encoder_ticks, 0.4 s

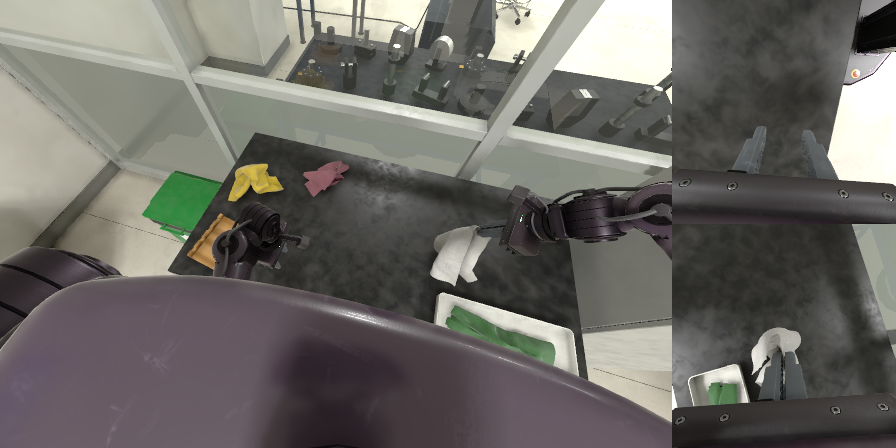R joints 24 65 -28 111 -73 -11 37, 463 -256 1081, 25 35 -90, 96 -23 18, 2. L joints -24 -8 12 120 -31 -95 -75, 317 233 946, 0 0 -100, -100 3 0, 39. Torso joints 926. Base. Head 15 62. Camera 116 14 1618, 45 12 -88, 26 -97 0
2321,2789,1730,3305,1223,1926,2470,2,1773,1951,2184,3410,1696,967,1191,39,926,0,0,2048,2218,2753

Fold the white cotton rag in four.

2326,2787,1783,3392,1248,1964,2544,0,1773,1952,2183,3410,1696,967,1191,39,926,0,0,2048,2218,2753
